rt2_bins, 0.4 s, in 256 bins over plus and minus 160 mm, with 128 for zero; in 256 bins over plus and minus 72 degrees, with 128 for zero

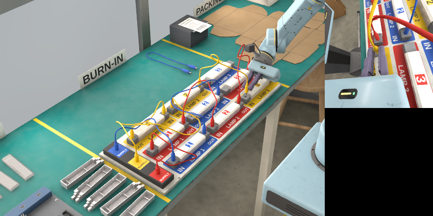R 440 -124 868, 0 89 -46, 100 -1 -1, 10. Base. Camera -181 1002 1750, 53 -59 -61, -77 -64 -4

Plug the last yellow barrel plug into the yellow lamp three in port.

0 128 129 122 128 128 128 255 128 128 128
